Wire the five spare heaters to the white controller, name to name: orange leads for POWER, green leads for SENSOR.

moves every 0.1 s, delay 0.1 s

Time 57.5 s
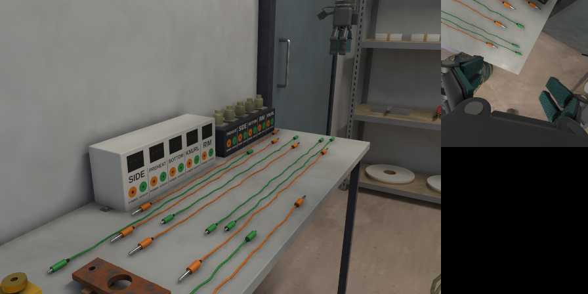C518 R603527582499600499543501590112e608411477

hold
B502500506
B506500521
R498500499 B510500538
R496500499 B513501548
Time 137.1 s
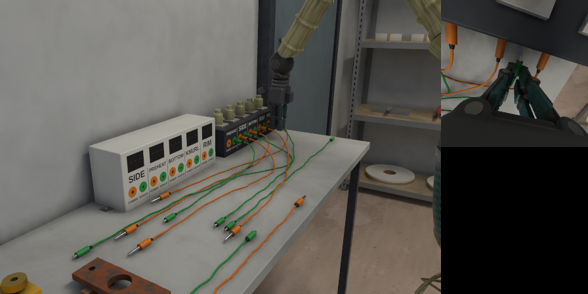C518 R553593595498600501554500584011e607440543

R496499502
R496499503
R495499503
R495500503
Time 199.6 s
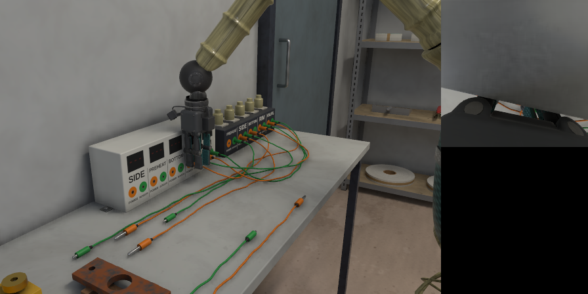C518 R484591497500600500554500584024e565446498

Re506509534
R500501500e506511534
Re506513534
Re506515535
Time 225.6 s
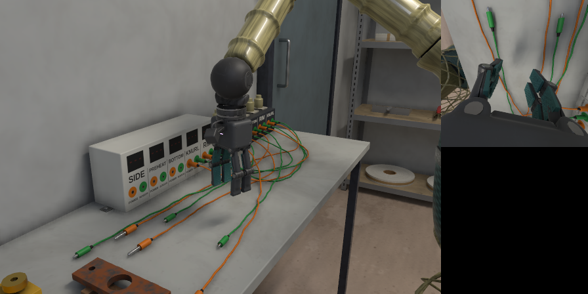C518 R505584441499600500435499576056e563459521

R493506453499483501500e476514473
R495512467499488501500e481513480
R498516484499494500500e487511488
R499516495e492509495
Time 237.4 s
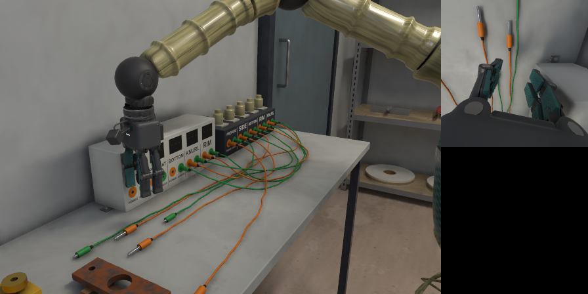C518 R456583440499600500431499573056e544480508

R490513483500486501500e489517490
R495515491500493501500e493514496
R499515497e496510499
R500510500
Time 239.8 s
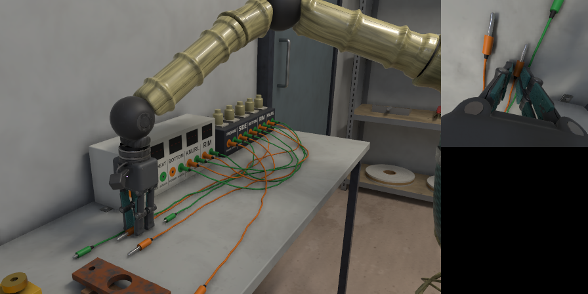C518 R455601430498600500417498556019e537491502

hold
hold
hold
hold
R501502499
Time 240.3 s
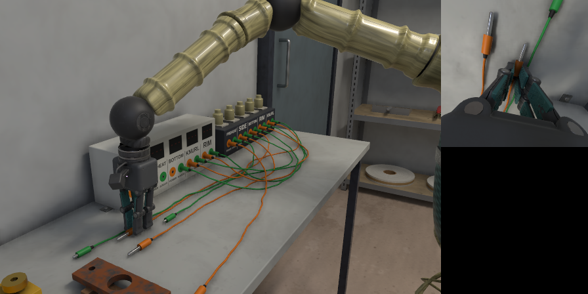C518 R454601430497600500417498556013e537491502

R502498499
R505497497
R507497495
R507499494
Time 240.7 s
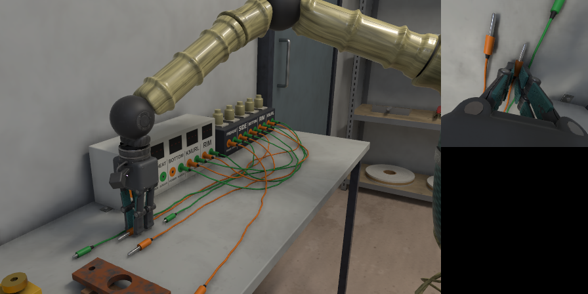C518 R456600430498600499417499556013e537491502

R507501494
R505501496
R502500498500500500510
R501500500500500500508
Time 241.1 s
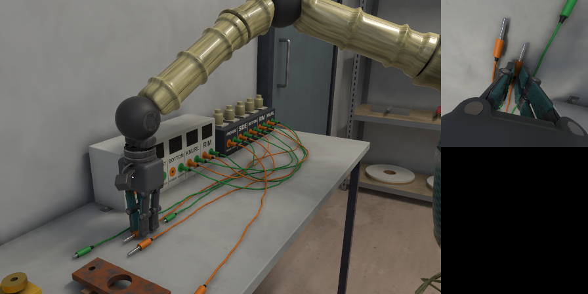C518 R458600428498600499417499556013e538489502

R500501500
hold
hold
hold
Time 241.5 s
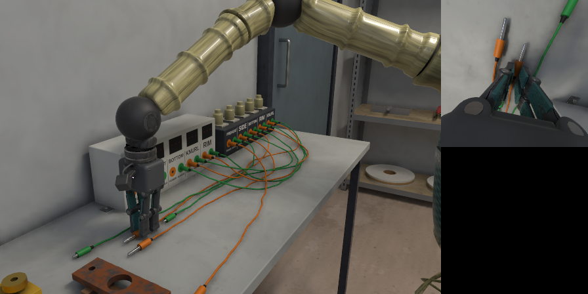C518 R458601428498600499417499556013e538489502

hold
hold
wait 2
R500501500500499500500
R499503501500498500500
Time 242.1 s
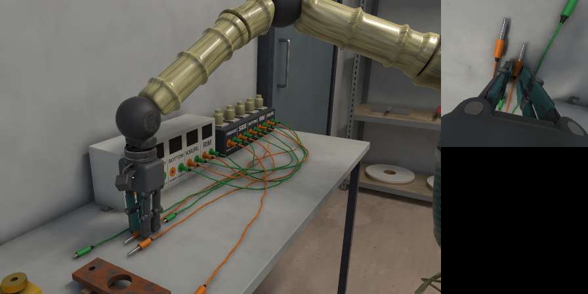C518 R458601428498600499417499556021e538489502

R499504501500498500500
R499504500
hold
hold
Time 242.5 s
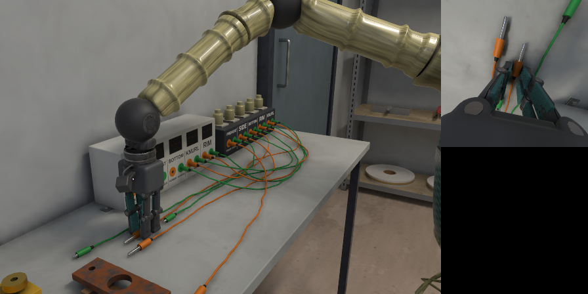C518 R458601428499600499416499554021e537490502

R500504500500500501479
hold
hold
hold
hold
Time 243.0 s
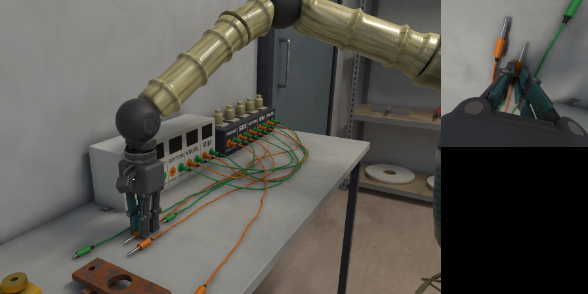C518 R458602428499600499416499554012e537490501

hold
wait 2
R499493500e502498503
R500481500e504492504
R503466499e508482504
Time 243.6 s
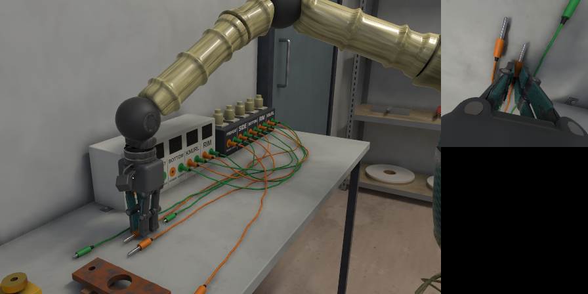C518 R458600428498600499416499554012e538490502

R508458497500501500500e511476503
R518465493500503500500e513474502
R529476488500504499500e514474502
R542488484500506499500e514474501
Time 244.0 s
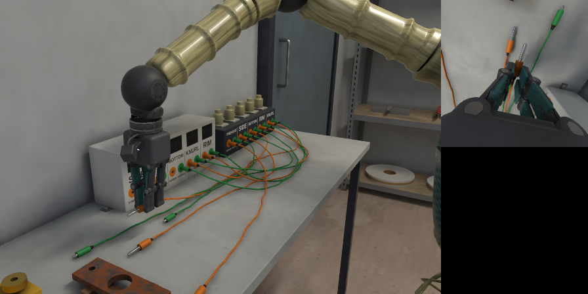C518 R464585426497600499418498557012e542480504

R549496483500509499500e515473499
R547500491500513500500e516474500
R539500501500517500500
R529500516499524499500
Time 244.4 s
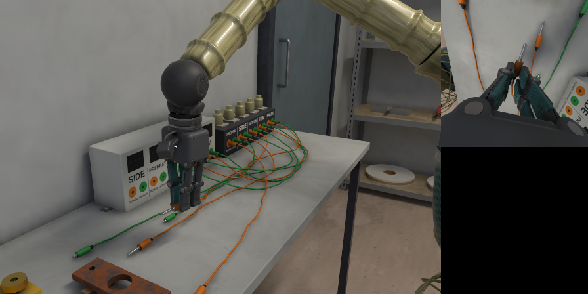C518 R484583421497600500428498569012e549468504

R520500528499529499500
R511499536499532500500e519482513
R505499541500533500500e518485514
R502499544500533500500e517486512
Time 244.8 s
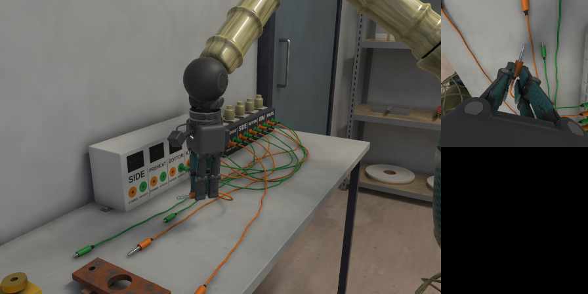C518 R491583434497600500464499593012e558458508

R501500544500533500500e517486509
R501499543500533500500e516486507
R502499543500532500500e515487506
R501499541500530500500e514488505
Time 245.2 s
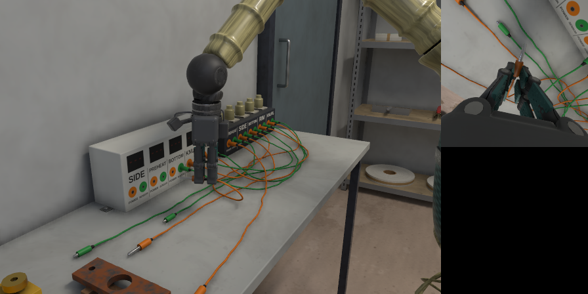C518 R491583453497600500514500599012e565452513

R501501537501528500500e511491503
R498506531501523500500
R495513526500517500500
R490521520500509500500
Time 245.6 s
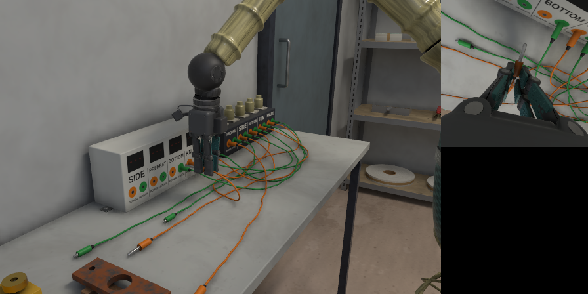C518 R490584469498600501550500586012e569449515

R486524514501503500500
R485517510
R487506508
R491500507e498506506
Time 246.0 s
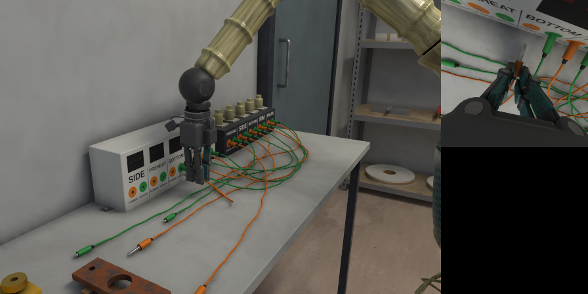C518 R484593475498600502555499583012e564454516

R495499504
hold
hold
hold
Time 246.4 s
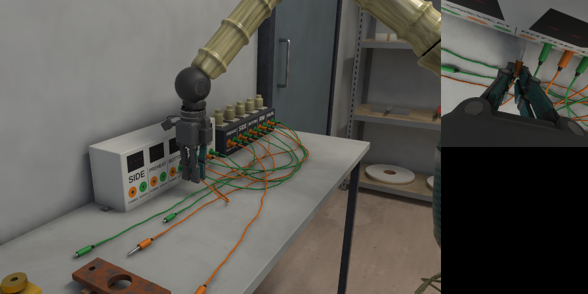C518 R482592476498600502555500584012e564456517

hold
R499500501
R498500501
R498499501
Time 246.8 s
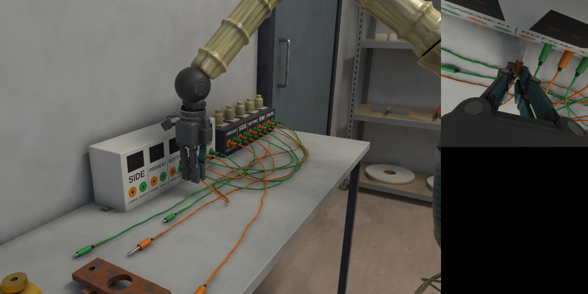C518 R482592476498600502555500584012e563456517

R498499501
R499499501
hold
R500500500
hold
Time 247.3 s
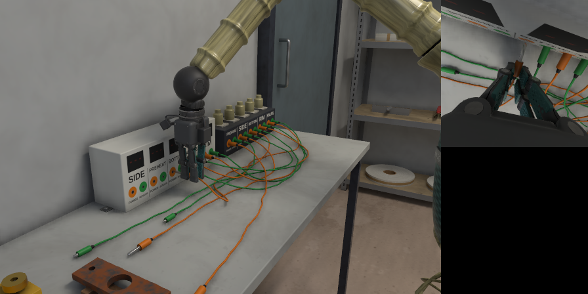C518 R481592477498600502555500584012e563457517

hold
R499500500499500500500
R497500501
R496501502
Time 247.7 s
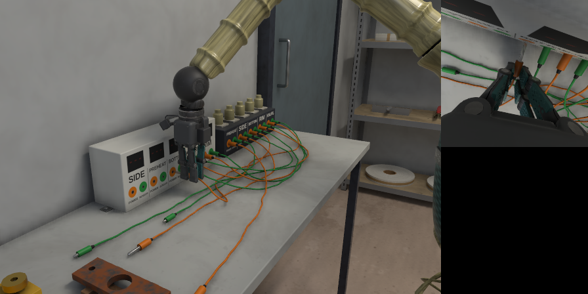C518 R480592477498600501555500584012e563457518

R496500503
R495499503
R495499503
R495499503
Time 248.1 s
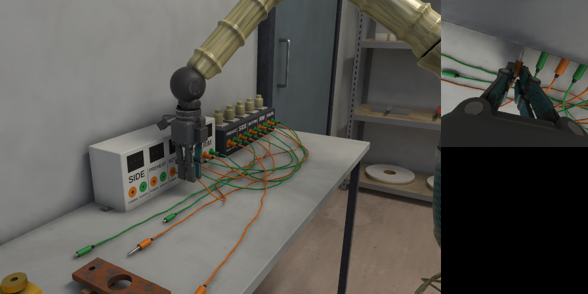C518 R479592478498600501555500583012e563458519

R495499503
R495499503
R494499504
R493499504
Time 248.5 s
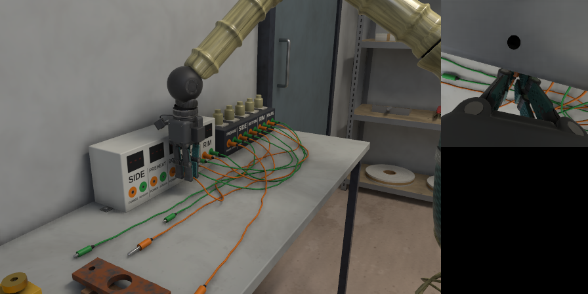C518 R477592479498600501555500583012e562459519

R494499504
R494499504
R493499505
R492499505
